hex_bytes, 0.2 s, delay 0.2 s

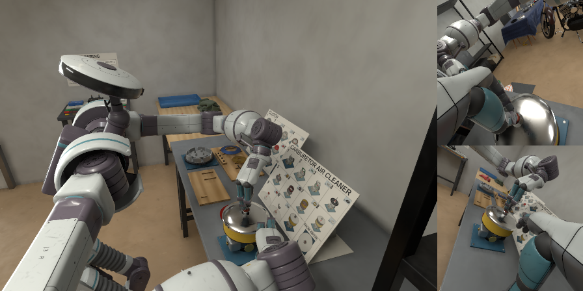R 114 593 503, 3 97 25, 13 -25 96, 119, tips 21 -39 134, 30 155 135, 6 155 137. L 87 567 737, -2 100 -6, 42 6 91, 0, tips 23 -50 152, 24 -74 155, 9 -54 88. Base. Camera 774, 0 43 90, 100 1 0

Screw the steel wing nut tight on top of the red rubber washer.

80080080080080080000080080080080080080080080080080B7FF7F07F68077E6FB780382F80A8077D5808800801816800800800
